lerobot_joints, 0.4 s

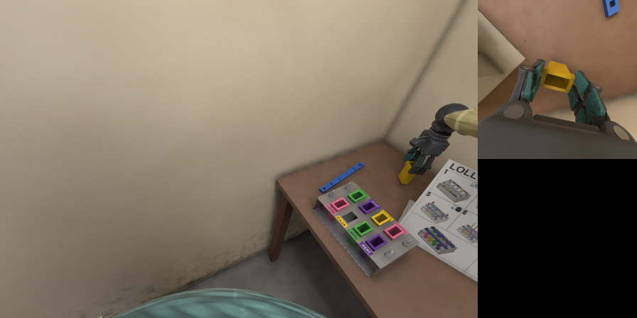R joints 98 31 52 53 118 67 -88, 975 -390 114, 0 1 -100, 98 20 0, 54. Torso joints 728. Base. Camera 128 29 779, 66 26 -71, 37 -93 0
{"j1.pos": 97.6, "j2.pos": 31.2, "j3.pos": 51.5, "j4.pos": 52.9, "j5.pos": 118.1, "j6.pos": 67.5, "j7.pos": -88.1, "grip.pos": 49, "t1.pos": 728.5, "forward.pos": 0.0, "left.pos": 0.0, "turn_left.pos": 0.0}

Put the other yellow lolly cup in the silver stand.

{"j1.pos": 107.5, "j2.pos": 35.3, "j3.pos": 46.5, "j4.pos": 71.2, "j5.pos": 116.4, "j6.pos": 65.0, "j7.pos": -67.6, "grip.pos": 40, "t1.pos": 728.2, "forward.pos": 0.0, "left.pos": 0.0, "turn_left.pos": 0.0}
